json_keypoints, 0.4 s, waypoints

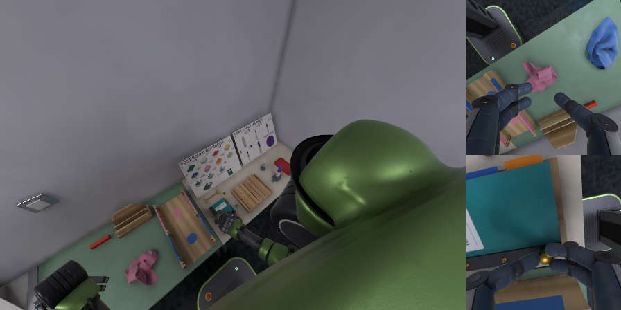R 351 -178 810, 0 0 -100, -100 10 0, 8, tips 0 -13 129, 12 11 130, -12 14 131. L 402 341 1085, 0 0 -100, 57 82 0, 32, tips 0 25 145, 12 -24 147, -12 -24 147. Base. Head -39 50. Camera 92 -48 1814, 50 -40 -77, -62 -78 0
{"right": {"points": [351.3, -178.5, 929.6, 365.5, -179.8, 809.6, 337.4, -177.0, 809.6], "thumb": [0.0, -12.9, 128.9], "index": [11.5, 11.2, 130.1], "middle": [-11.5, 13.8, 131.3]}, "left": {"points": [401.5, 341.4, 1204.6, 416.6, 362.6, 1084.6, 387.1, 320.3, 1084.5], "thumb": [0.0, 24.5, 145.1], "index": [11.5, -24.0, 146.9], "middle": [-11.5, -24.2, 146.8]}, "base": [0.0, 0.0, 0.000], "head": [-0.675, 0.873]}

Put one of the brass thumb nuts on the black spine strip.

{"right": {"points": [351.6, -178.2, 926.6, 361.9, -179.1, 806.6, 342.0, -177.2, 806.6], "thumb": [0.0, -10.3, 127.8], "index": [11.5, 9.8, 129.3], "middle": [-11.5, 9.0, 128.5]}, "left": {"points": [401.7, 341.3, 1204.6, 416.7, 362.6, 1084.6, 387.2, 320.2, 1084.5], "thumb": [0.0, 24.6, 145.0], "index": [11.5, -23.8, 146.9], "middle": [-11.5, -24.1, 146.9]}, "base": [0.1, 0.1, 0.000]}
